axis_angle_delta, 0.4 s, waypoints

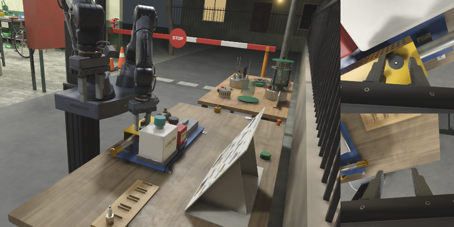R 351 -540 336, 0 0 -100, -17 -99 0, 48. L 338 -202 113, 0 1 -100, -53 -85 -1, 41. Base. Camera 877 -1170 592, -37 86 -35, 91 41 7

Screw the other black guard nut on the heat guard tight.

right position: 0.0 0.0 0.0; rotation: -0.89 -0.31 0.32 0.3
left position: 0.0 0.0 0.0; rotation: 0.00 0.00 1.00 52.8
base: 0.0 0.0 0.0
